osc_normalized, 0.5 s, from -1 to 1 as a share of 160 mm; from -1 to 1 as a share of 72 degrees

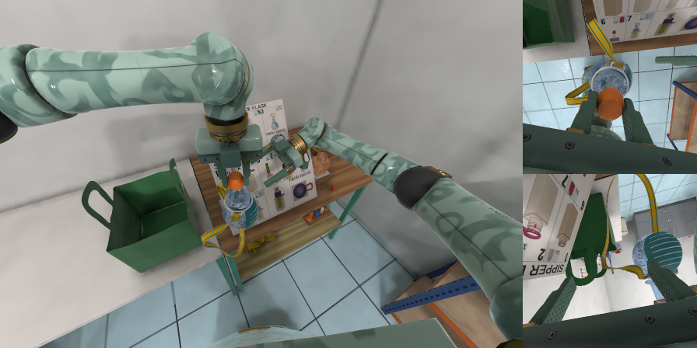R 507 -51 1087, -29 86 -41, -95 -32 0, 100. L 387 16 1181, 0 1 -100, 2 -100 -1, 35. Base. Camera 122 -10 1461, 70 -8 -71, -12 -99 0

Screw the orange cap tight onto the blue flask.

[0.000, 0.000, 0.000, 0.000, 0.000, 0.000, -0.82, -0.005, 0.495, 0.431, -0.092, -0.040, 0.483, 0.54, 0.000, 0.000, 0.000]
